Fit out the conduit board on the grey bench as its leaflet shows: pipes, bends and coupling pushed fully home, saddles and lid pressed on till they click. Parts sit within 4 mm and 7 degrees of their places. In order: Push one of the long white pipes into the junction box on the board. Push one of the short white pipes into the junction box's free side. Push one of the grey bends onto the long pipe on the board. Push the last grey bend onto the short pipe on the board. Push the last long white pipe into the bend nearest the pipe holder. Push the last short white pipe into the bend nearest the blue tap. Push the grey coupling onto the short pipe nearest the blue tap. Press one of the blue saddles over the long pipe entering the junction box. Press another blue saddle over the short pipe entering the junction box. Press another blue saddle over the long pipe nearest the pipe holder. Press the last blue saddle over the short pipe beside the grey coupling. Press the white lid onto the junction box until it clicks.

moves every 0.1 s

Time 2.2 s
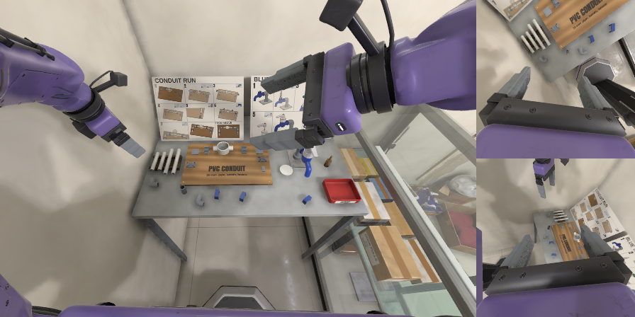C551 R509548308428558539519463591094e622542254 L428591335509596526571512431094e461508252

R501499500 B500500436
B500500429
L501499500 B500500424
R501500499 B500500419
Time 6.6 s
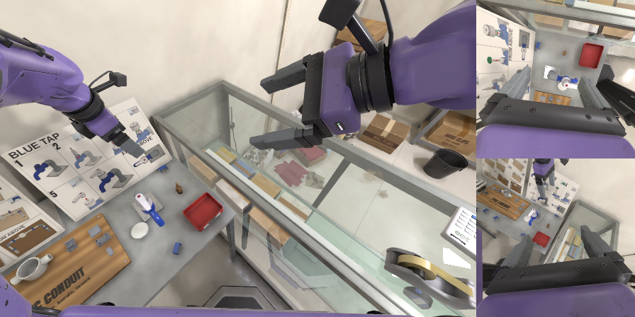C551 R509548308428558539519463591094e622542255 L428591335509596526571512431094e461508252

R499500500 L499500500 B500500581
B500500585
B500500587
L499500499 B500500588
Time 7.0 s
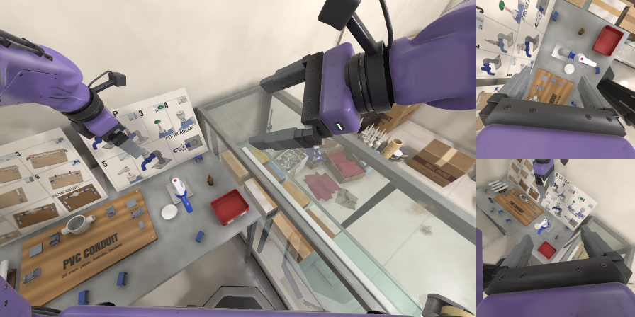C551 R509548308428558539519463591094e622542254 L428591335509596526571512431094e460508252

B500500588
B500500586
R500500500 B500500583
B500500579
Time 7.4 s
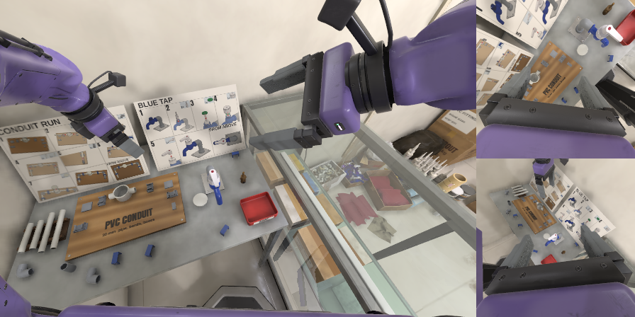C551 R509548308428558539519463591094e622541254 L428591335509596526571512431094e461508252

B500500574
B500500567
B500500560
L501500500 B500500552
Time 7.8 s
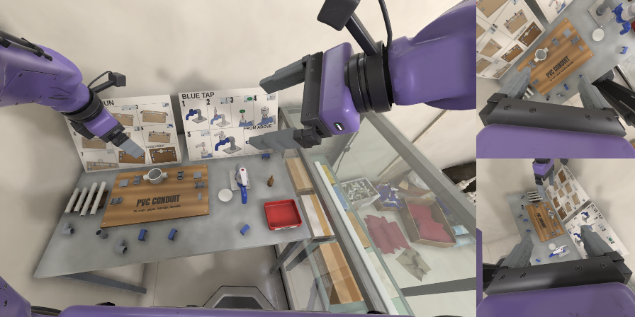C551 R509548308428558539519463591094e622541254 L428591335509596526572512431094e461508252

B500500542
B500500532
R502500500 L502499501 B500500522
B500500512
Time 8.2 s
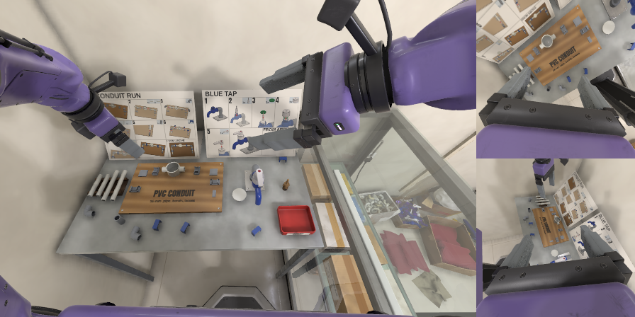C551 R509548308428558539519463591094e622541255 L428591335509596526572512431094e461508252

hold
R502500499 L502500500
hold
hold
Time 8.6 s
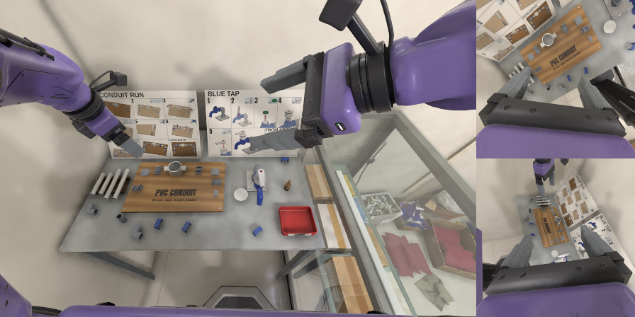C551 R509548308428558539519463591094e622542254 L428591335509596526571512431094e461508252

hold
L499501500
L495507502500499499500e490498504
L489515505501498498489e479497509
